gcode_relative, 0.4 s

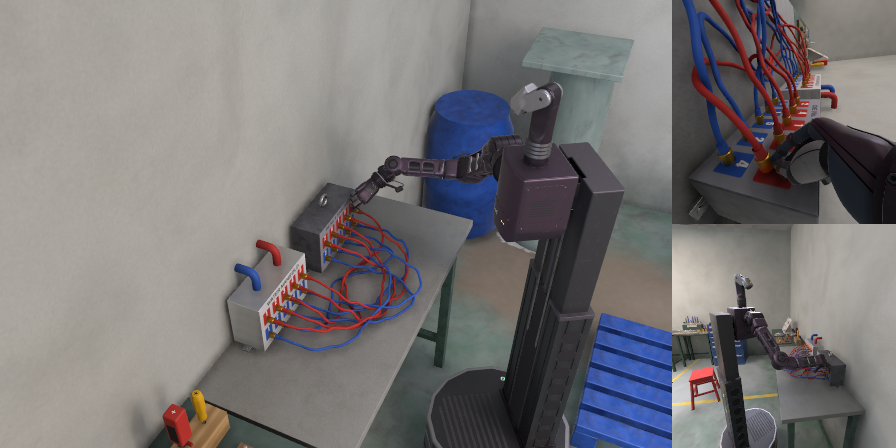R 473 -465 129, 59 -31 -74, 51 86 5, 0, tips 14 40 102, 21 46 105, 4 35 99, -8 35 51, -18 34 46. Base. Camera 683 1366 1508, -6 -78 -62, -99 10 -3

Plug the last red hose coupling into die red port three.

G91 G1 X-0.7 Y-4.6 Z-3.7 A-1.0 B0.4 C0.4 S23.1
M100 (thumb) -0.5 -17.0 1.6
M100 (index) 1.2 15.5 1.4
M100 (middle) 0.0 14.3 1.2
M100 (ring) 0.1 -0.3 3.6
M100 (little) -0.7 0.2 1.6
